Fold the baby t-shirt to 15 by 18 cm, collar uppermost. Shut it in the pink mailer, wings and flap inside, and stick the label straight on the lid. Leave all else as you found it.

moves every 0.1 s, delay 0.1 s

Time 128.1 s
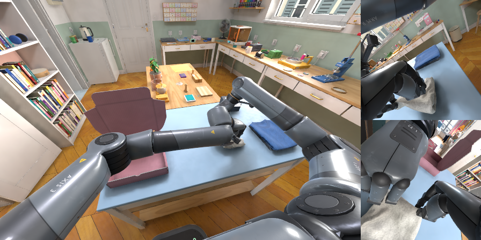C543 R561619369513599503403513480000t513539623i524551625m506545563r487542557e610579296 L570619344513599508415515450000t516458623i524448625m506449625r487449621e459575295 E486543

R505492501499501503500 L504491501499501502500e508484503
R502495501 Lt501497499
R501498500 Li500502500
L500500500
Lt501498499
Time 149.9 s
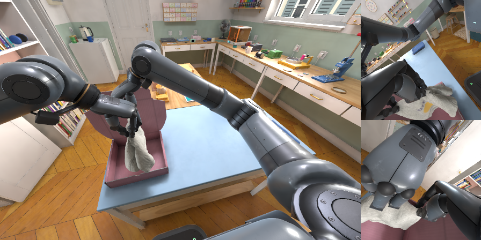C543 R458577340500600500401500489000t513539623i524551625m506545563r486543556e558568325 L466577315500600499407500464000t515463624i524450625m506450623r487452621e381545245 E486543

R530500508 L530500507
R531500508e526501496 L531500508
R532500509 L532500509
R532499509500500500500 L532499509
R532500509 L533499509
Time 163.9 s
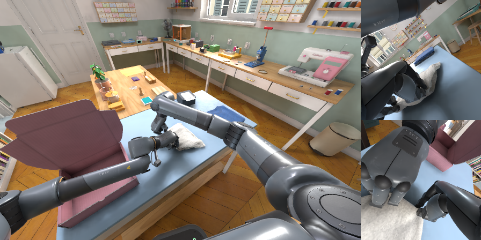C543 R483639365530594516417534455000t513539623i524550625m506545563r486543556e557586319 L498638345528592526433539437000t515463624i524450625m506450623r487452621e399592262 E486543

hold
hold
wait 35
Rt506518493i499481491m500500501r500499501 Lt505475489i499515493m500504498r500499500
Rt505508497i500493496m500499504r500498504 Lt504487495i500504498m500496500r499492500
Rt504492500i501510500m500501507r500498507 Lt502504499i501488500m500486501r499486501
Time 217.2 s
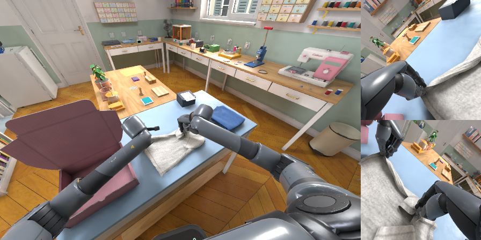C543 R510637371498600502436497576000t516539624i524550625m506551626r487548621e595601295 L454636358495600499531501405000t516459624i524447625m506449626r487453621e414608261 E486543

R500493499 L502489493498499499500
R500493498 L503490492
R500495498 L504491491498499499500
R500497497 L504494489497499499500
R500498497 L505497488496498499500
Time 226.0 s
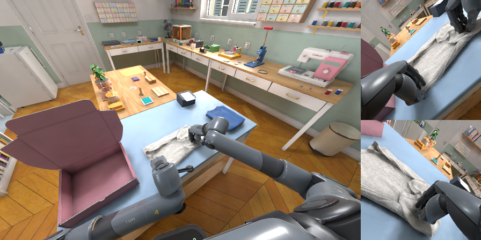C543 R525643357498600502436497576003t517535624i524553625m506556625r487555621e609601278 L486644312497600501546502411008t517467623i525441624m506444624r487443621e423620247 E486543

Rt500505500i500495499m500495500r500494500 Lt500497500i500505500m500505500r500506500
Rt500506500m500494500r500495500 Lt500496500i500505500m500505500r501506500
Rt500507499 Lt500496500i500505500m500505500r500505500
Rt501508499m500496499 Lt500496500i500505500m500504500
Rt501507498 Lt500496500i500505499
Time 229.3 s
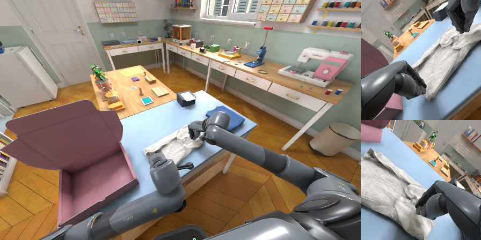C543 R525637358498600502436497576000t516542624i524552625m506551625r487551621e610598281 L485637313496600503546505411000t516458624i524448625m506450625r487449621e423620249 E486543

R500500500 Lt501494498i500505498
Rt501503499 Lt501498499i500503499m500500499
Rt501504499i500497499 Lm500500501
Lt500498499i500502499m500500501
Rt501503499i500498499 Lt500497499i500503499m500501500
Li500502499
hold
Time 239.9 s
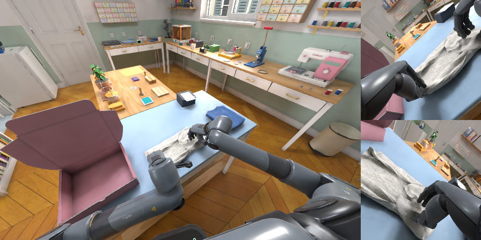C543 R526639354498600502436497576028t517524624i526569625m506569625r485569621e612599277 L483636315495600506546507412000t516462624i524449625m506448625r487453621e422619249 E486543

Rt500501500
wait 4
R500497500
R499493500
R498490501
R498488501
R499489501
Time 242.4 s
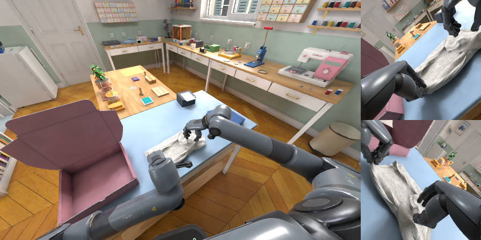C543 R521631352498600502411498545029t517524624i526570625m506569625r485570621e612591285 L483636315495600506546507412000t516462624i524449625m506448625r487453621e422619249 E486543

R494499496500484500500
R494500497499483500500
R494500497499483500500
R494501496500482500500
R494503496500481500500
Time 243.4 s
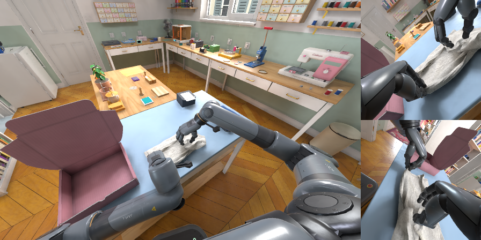C543 R515634348498600499402498478029t517524624i526570625m506570625r485570621e604590297 L483636315495600506546507412000t516462624i524449625m506448625r487453621e422619249 E486543

R498508498500485500500
R499508499500490500500
R500508500
R500508500
R500509500
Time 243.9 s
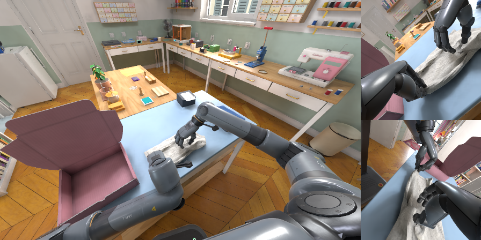C543 R514638348498600499408498461029t517524624i526570625m506570625r485570621e599591300 L483636315495600506546507412000t516462624i524449625m506448625r487453621e422619249 E486543

R500509500
R500508500
R501508500
R501507500
hold
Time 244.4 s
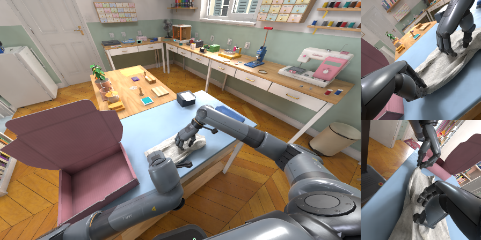C543 R514643348498600499408498461029t517524624i526570625m506570625r485570621e598593299 L483636315495600506546507412000t516462624i524449625m506448625r487453621e422619249 E486543

hold
hold
R501501501t500502500i500499500m500498500r500499500
R501501501500500501500t500505500i500495500m500494500r500495500
hold
Rt500504500i500495500m500494500r500495500
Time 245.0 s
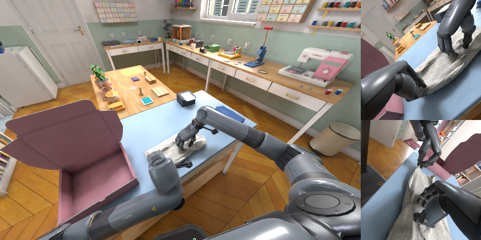C543 R514644348497600499408497461023t517527624i525567625m506566625r486567621e598593299 L483636315495600506546507412000t516462624i524449625m506448625r487453621e422619249 E486543

Rt500504500i500495500m500494500r500495500
Rt500504500i500495500m500494500r500495500
Rt500504500i500495500m500494500r500495500
Rt500505500i500495500m500494500r500495500
Rt500505500i500495500m500494500r500495500
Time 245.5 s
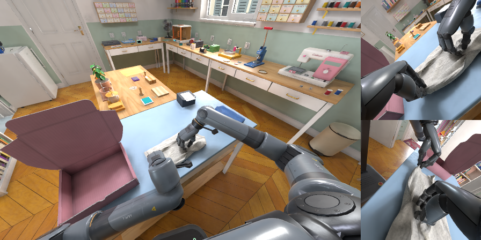C543 R514644348497600499408497461010t517532624i525560625m506557625r486560621e598594299 L483636315495600506546507412000t516462624i524449625m506448625r487453621e422619249 E486543

Rt500505500i499495500m500494500r500495500
Rt500505500i499494500m500494500r500495500
Rt500506500i499494500m500494500r500495500
Rt500506499i499494499m500496499r500495500
Rt500508499i499494498r500495500
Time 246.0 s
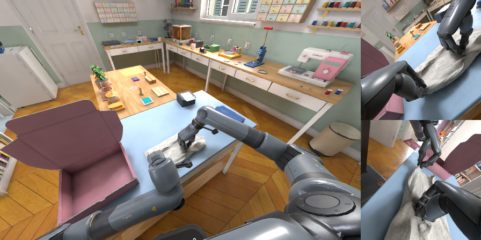C543 R514644348497600499408497461000t517536625i524553626m506550626r487552621e598593299 L483636315495600506546507412000t516462624i524449625m506448625r487453621e422619249 E486543

Rt500508498m500497498r500496500
Rt501515495i499491497m500495497
Rt503522491i499487495m500492496
Rt503524491i499486495
Rt503523491
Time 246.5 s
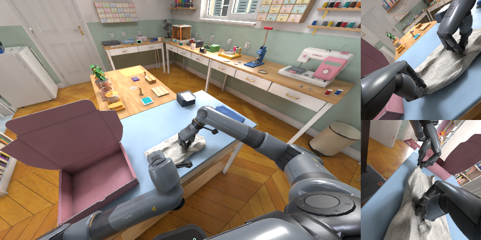C543 R514644348497600499408497461000t516538624i524551625m506548625r487548621e598593299 L483636315495600506546507412000t516462624i524449625m506448625r487453621e422619249 E486543

R500499500
R500496500
R500493500
R500490500
R500489500
R500489500
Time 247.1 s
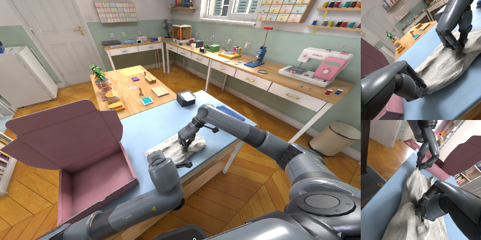C543 R514640348497600499408497461000t516538624i524551625m506548625r487548621e599593299 L483636315495600506546507412000t516462624i524449625m506448625r487453621e422619249 E486543

R500491500
R500493500
R500495500
hold
hold
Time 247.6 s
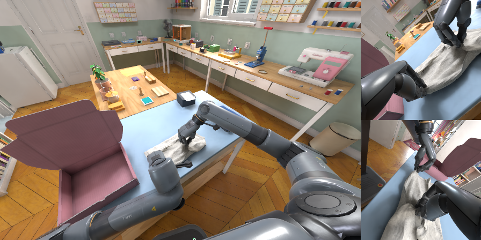C543 R514636348497600499408497461000t516538624i524551625m506548625r487548621e599591300 L483636315495600506546507412000t516462624i524449625m506448625r487453621e422619249 E486543

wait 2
R498497502 L498498501501500501500
R497493503 L497495502501501501500
R496492505 L496494504
R495492506 L495494505501501500500
R495494507 L494496505
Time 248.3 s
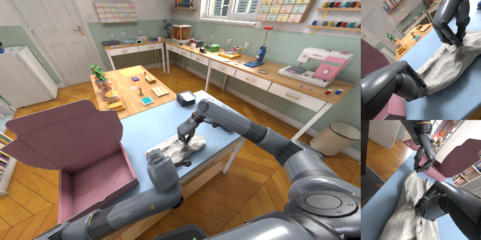C543 R513634350497600499408497461000t516538624i524551625m506548625r487548621e598591301 L482634316494600507545509411000t516462624i524449625m506448625r487453621e421619250 E486543

R494496507 L493498505500501500500e493496502
R494499508 L493500505499501500500e493496502
R494501508 L494502506498501499500
R494503508 L495505506498500499500
R494506508 L495507505498500499500
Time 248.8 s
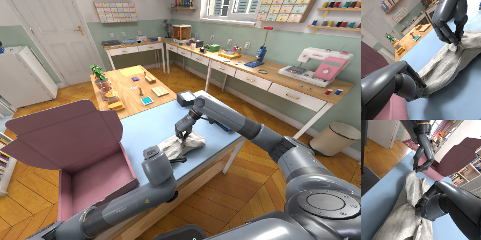C543 R510633354497600499408497461000t516538624i524551625m506548625r487548621e594590305 L479633319495600506544507410000t516462624i524449625m506448625r487453621e418617250 E486543

R494507508 L495509505498500499500
R494508507 L496510505
R496509506 L497509504499501499500
R497508505 L498508503499501499500
R498504503
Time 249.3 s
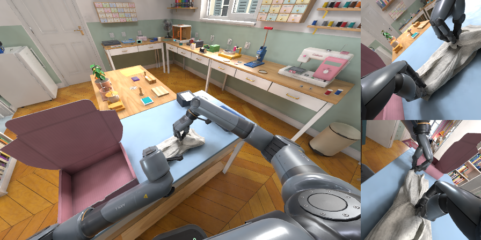C543 R507637358497600499408497461000t516538624i524551625m506548625r487548621e590592307 L477638322497600502543504410000t516462624i524449625m506448625r487453621e417617249 E486543

hold
L500500500
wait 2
R500502499 L500501499499500500500
R501504498 L501504497498500499500
R501505497 L503505496
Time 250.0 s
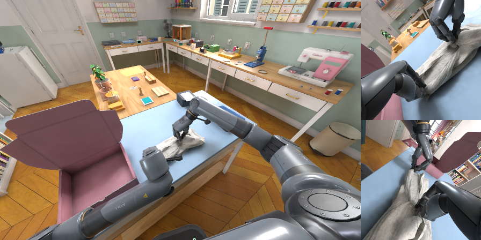C543 R507638358497600499408497461000t516538624i524551625m506548625r487548621e589592307 L476639322497600502543503410000t516462624i524449625m506448625r487453621e417617248 E486543

R501505496 L503505496498500499500
R501504497 L502504497
hold
R500501500 L500501499
hold
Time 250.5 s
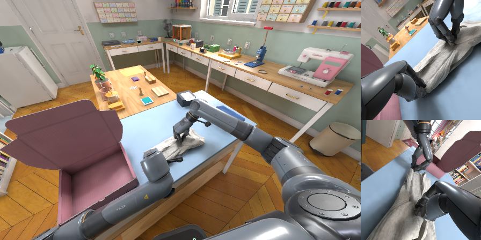C543 R507640357497600499408497461000t516538624i524551625m506548625r487548621e589593306 L477641320498600499543500410000t516462624i524449625m506448625r487453621e418618247 E486543

hold
Rt503522491m500494496 Lt504472488i499516493m500507496r500499500
Rt502512495i500496498m500502498r499506500 Lt503483493i499507497m500501498r499494500
Rt501497499i501511501m500514501r499513500 Lt502500498i501493499m500491499r499487500
Rt500488499i501515499m500515500r498517501 Lt501510500i501486500m500486500r499484501
Rt501485500i502516499m500516500r499511500 Lt501513500i502483500m500486500r499490500
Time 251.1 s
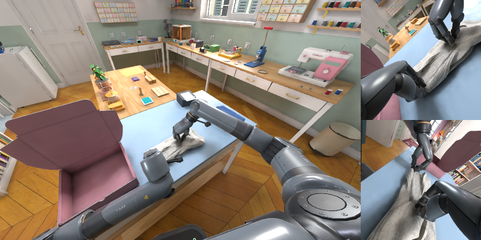C543 R507640357497600499408497461000t516539623i524554626m506552625r487553621e589593306 L477642320498600499543500410000t516462623i524447625m506446624r487447621e418618247 E486543

Rt500489500i501510499r499509500 Li501489500m500492501r499492499
Ri500503500m500505500 Lt500505500i500497499
Rt500499500m500501500 Lt500501500r500497500
Li500501500m500501500
Lt500499500
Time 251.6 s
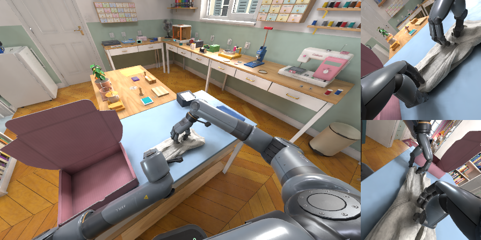C543 R507640357497600499408497461026t517526623i525568625m506568625r486567621e589593306 L477642320498600499543500410025t517474623i525433624m506433625r486434621e418618247 E486543

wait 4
R500498500 L500498500
R500493500 L500492500502501500500
R500488500 L500485500503502500500
R500485500 L499482500504504500500e493494504
R500483501 L498482501504505500500
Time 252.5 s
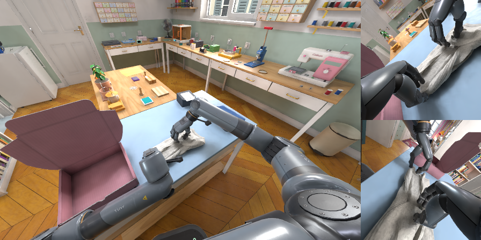C543 R507638357497600499408497461026t517526623i525567625m506568625r486568621e590592306 L478638320498600501542502409023t517473624i525433625m506434625r486433621e417617247 E486543

R501484502500501500500 L499483501503508501500
R503485503500503500500 L499484501502511501500
R506487506500504500500 L499486501502512500500
R509488510500504500500 L499487500502511500500
R511491513500504500500 L499490500502510500500
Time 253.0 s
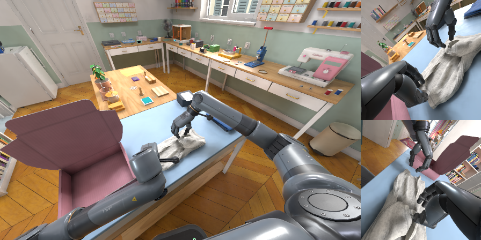C543 R508629358497600499407497464026t517526623i525567625m506568625r486568621e591589307 L477629321498600507526507404023t517473624i525433625m506434625r486433621e411614248 E486543

R512493514499504500500 L499493501502509500500
R512495513499503500500e503492502 L499496501501508501500
R509497510500502500500 L499498500501506501500
R505499505 L499499500501503500500
hold
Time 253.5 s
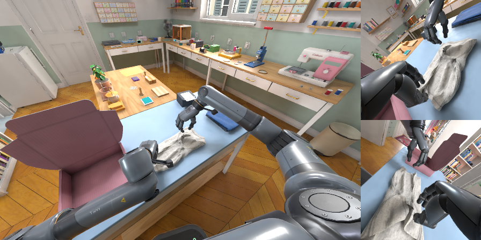C543 R514626365497600499405496470026t517525623i525567625m506568625r486568621e593586308 L476626321498599510511510401023t517473624i525433625m506434625r486433621e406611247 E486543

hold
R500500500500504499500t500501500i500499500m500499500r500498500 L502500498t500501500i500499500m500499500r500499500
R499500500500507499500r500496500 L503501496t500502500m500498500r500498500
R499500500500509499500t500506499i500497499m500498499 L503501494
R499500500500510499500t500501500i500498500m500498500 L503501494501499500500t500501500m500499500
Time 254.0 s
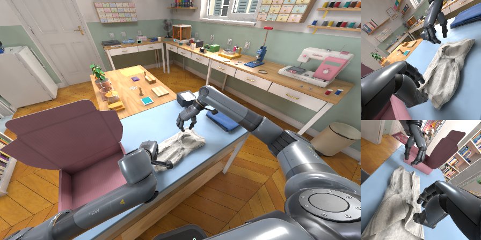C543 R515626365498600499403497475025t517526623i525567625m506567625r486566621e594586307 L477626320499599510510510401025t517474624i525433625m506433625r486433621e406611246 E486543

R499500500500512499500t500502500m500499500 L504502494
R499500500500513499500t501508498i500496499m500498499 L504502493501499500500
R499501500500513499500t500499500i500501500m500501500 L504503493501499500500
R499501500499514498500t500505499i500497499m500498500 L503504493501499500500
R498501501499516498500t499497502i500501501m500499501 L503505493501499500500e500500499
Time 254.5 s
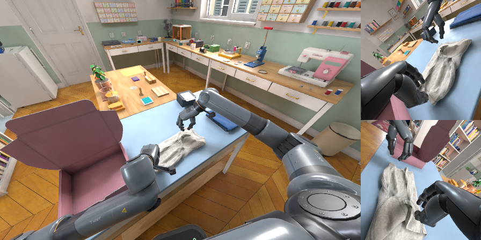C543 R514626366500600499400500498015t517533622i525563624m506565624r486564621e597587305 L479627317499599512512512401026t517475624i525432625m506432625r486432621e407612245 E486543

R498501500500516498500t500502500i500499500m500499500 L503505493501498500500
R499502499500516498500t501509498i500495499m500497499 L503505495
R499502500500517498500t500498500i500501500m500500501 L503506496501499501500
R499503500500517498500i500502501m500500501 L502506497
R499503500499517498500 L501506498501499500500
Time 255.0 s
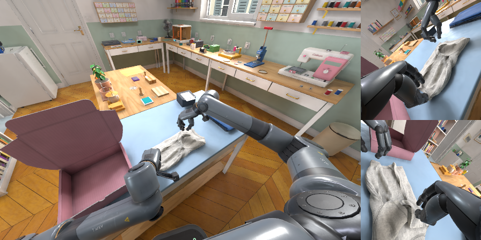C543 R513627366503600498404504528009t518536622i525561624m506563624r486564621e600587302 L480630314498599514514514402026t517475624i525432625m506432625r486432621e408613243 E486543

R499503500499517499500t500497501 L500507499
R499503500500517499500 L500508500
R500503500500516498500 L500509500
R500504500500513498500 L500509499
R499507499500508499500 L500510499
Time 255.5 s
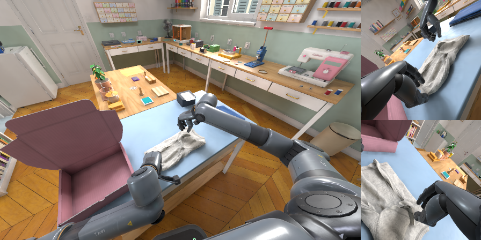C543 R513629366505600495418507557018t517529624i525564625m506564625r486564621e600589300 L481634313498599515515515402026t517475624i525432625m506432625r486432621e408614241 E486543

R499509499499504499500 L500510500
R500511500499502499500 L500509500
R500513500500502499500 L500509500
R500513499 L500508500
R500512499500501500500 L501508500
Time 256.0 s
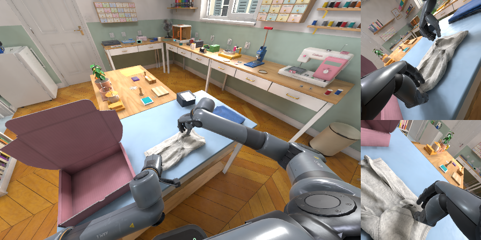C543 R513634366507600494424509564018t517529624i525564625m506564625r486564621e599592299 L481639313498599515515515402026t517475624i525432625m506432625r486432621e407614239 E486543

R500511500499501500500 L500507500
R499510500499501500500 L500506500
L500504500
hold
R501500500
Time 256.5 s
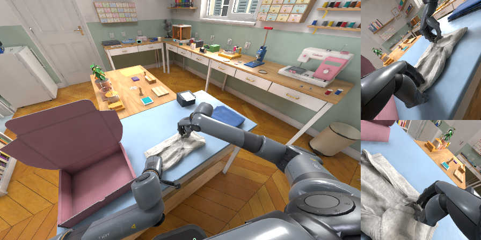C543 R513639365507600493425510565018t517529624i525564625m506564625r486564621e599594298 L481643313498599515515515402026t517475624i525432625m506432625r486432621e407614238 E486543

hold
hold
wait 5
R500501499t500504500i500496500m500496500r500496500 Lt500496500i500503500m500504500r500504500
R500502499t500505500i499494500m500494500r501494500 L500501501t500495500i500505500m500505500r500506500
R500502499t500505500i499494500m500494500 L500501502t500495500m500505500
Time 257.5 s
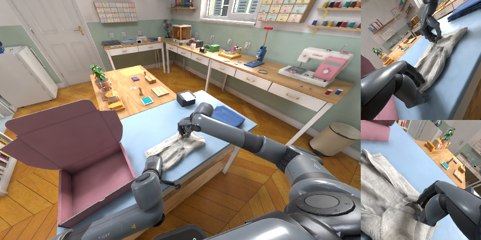C543 R513639365507600493425510565017t517530624i525564625m506563625r486563621e599594298 L481643313498599515515515402025t517474624i525433625m506433625r486432621e407614238 E486543

Rt500505500i499493500m500494500r501494500 Lt500496500i500505500m500506500r501506500
Rt500505500i499493499m500494499r501494500 Lt500496500i500505500m500505500r501506500
Rt500505500i499493499m500494499r501494500 Lt500496500i500505500m500506500r501506500
Rt500505500i499494499m500494499r501494499 Lt500496500i499505500m500506500r501506500
Rt500506500i500495500m500495500r501494499 Lt500496500i499505500m500506500r501506500
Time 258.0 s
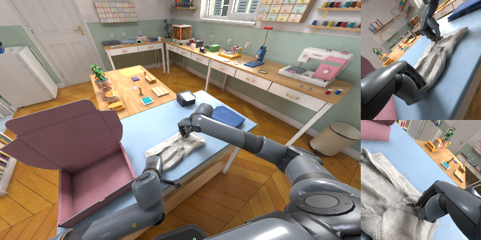C543 R513640365507600493425510565000t517537624i524554625m506553625r487554621e599594298 L481643314498599515515515402010t517467624i525441625m506441625r486442621e407614238 E486543

Ri499494499m500495500 Lt500496500i499506500m500506500r501506500
Rt501511497i499493498m500496498 Lt500495500i499506500m500506500r501506499
Rt502520493i499488495m500493496 Lt500495500i499506499m500506499r500505499
Rt503527490i499485494m500491495 Lt500494500i499507499m500505499
Lt500495499i500504499m500503499
